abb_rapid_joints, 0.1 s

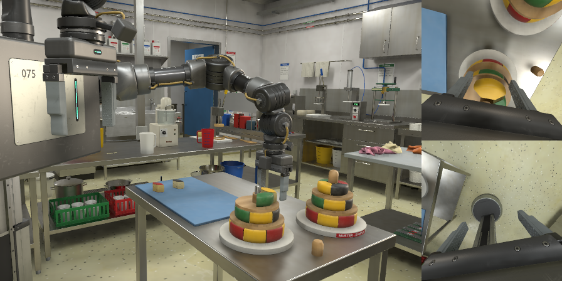R joints 134 30 -92 136 -74 40 -159, 347 -172 382, 0 0 -100, 0 -100 0, 110. L joints 102 39 -121 81 -68 13 3, 582 378 131, 0 0 -100, 77 -64 0, 79. Torso joints 796. Base. Camera 680 -618 439, -28 95 -15, 96 29 2
T_ROB_R: MoveAbsJ [133.5,29.9,-91.8,135.7,-74.4,40.1,-159.0], vmax, fine, tool0;
T_ROB_R: g_MoveTo 110.0;
T_ROB_L: MoveAbsJ [102.1,38.7,-120.7,81.3,-68.4,12.9,3.0], vmax, fine, tool0;
T_ROB_L: g_MoveTo 79.4;
Set_torso [795.8];
Set_base [0.0,0.0,0.0];

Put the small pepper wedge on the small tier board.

T_ROB_R: MoveAbsJ [133.6,29.9,-91.8,135.7,-74.4,40.2,-159.0], vmax, fine, tool0;
T_ROB_L: MoveAbsJ [102.0,38.3,-121.5,77.5,-68.4,14.4,-0.1], vmax, fine, tool0;
